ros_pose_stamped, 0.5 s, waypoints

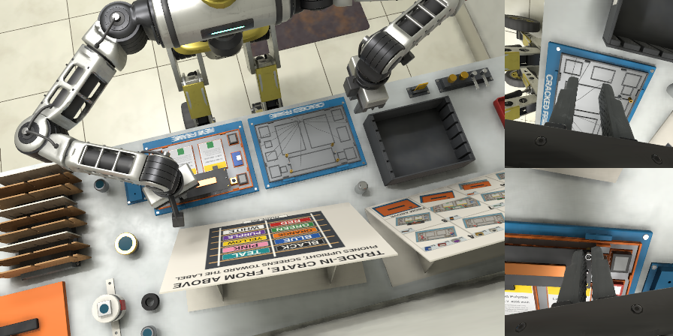R 402 -203 24, -1 -1 -100, 29 -96 0, 8. L 310 255 111, 0 0 -100, 100 -1 0, 25. Base. Camera 668 -67 989, -29 5 -96, 25 97 -2
right_pose: {position: {x: 0.4020, y: -0.2033, z: 0.0237}, orientation: {x: 0.989, y: 0.146, z: -0.008, w: 0.001}}
right_gripper: {position: 0.0079}
left_pose: {position: {x: 0.3101, y: 0.2553, z: 0.1110}, orientation: {x: -0.709, y: -0.705, z: 0.001, w: 0.002}}
left_gripper: {position: 0.0249}
base: {forward: 0.0000, left: 0.0000, turn_left: 0.000}

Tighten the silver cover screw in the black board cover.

right_pose: {position: {x: 0.4020, y: -0.2033, z: 0.0242}, orientation: {x: 0.995, y: 0.097, z: -0.008, w: 0.001}}
right_gripper: {position: 0.0054}
left_pose: {position: {x: 0.3101, y: 0.2553, z: 0.1110}, orientation: {x: -0.709, y: -0.705, z: 0.000, w: 0.003}}
base: {forward: -0.0001, left: 0.0000, turn_left: 0.000}
